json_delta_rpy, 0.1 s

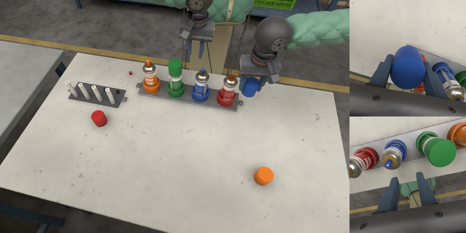R 570 -108 223, 0 0 -100, -15 -99 0, 30. L 689 85 192, 0 0 -100, 0 -100 0, 49. Base. Camera 1180 -114 764, -52 -7 -85, -9 100 -3

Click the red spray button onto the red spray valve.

{"right": {"position": {"x": -6.8, "y": -23.9, "z": -1.0}}, "left": {"position": {"x": -11.4, "y": -20.2, "z": 7.4}, "grip": 0.42}}
